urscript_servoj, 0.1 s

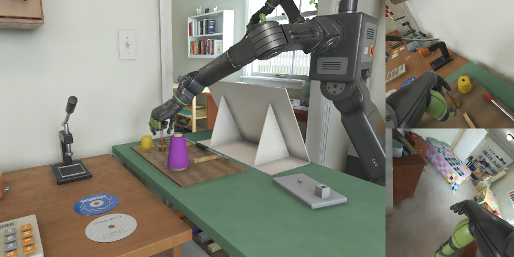R joints 98 29 -52 101 67 -115 58, 484 -128 469, 0 0 -100, 100 0 0, 96, tips 15 -12 123, 21 106 124, 4 106 125, -13 107 122, -28 104 102. L joints 49 86 -75 88 46 -37 96, 460 595 85, 27 -17 -95, -52 -86 0, 24, tips 15 -20 124, 15 -73 125, 6 -43 74, -10 -40 66, -22 -39 60. Torso joints 466. Base. Camera -327 1311 361, 64 -73 -24, -75 -66 -1
servoj([1.7080, 0.5141, -0.9062, 1.7564, 1.1728, -2.0070, 1.0044]) # right
rq_move(0) # right
set_thumb([0.015, -0.012, 0.123]) # right
set_index([0.021, 0.106, 0.124]) # right
set_middle([0.004, 0.106, 0.125]) # right
set_ring([-0.013, 0.107, 0.122]) # right
set_little([-0.028, 0.104, 0.102]) # right
servoj([0.8475, 1.4925, -1.3151, 1.5276, 0.7976, -0.6381, 1.6750]) # left
rq_move(192) # left
set_thumb([0.015, -0.020, 0.124]) # left
set_index([0.015, -0.073, 0.125]) # left
set_middle([0.006, -0.043, 0.074]) # left
set_ring([-0.010, -0.040, 0.066]) # left
set_little([-0.022, -0.039, 0.060]) # left
set_torso([0.466])
set_base([0.000, 0.000, 0.0000])

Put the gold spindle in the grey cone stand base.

servoj([1.7067, 0.5156, -0.9056, 1.7595, 1.1733, -2.0072, 1.0057]) # right
servoj([0.8155, 1.4295, -1.3757, 1.4554, 0.6935, -0.5664, 1.7877]) # left
rq_move(193) # left
set_index([0.015, -0.074, 0.126]) # left
set_little([-0.022, -0.039, 0.059]) # left
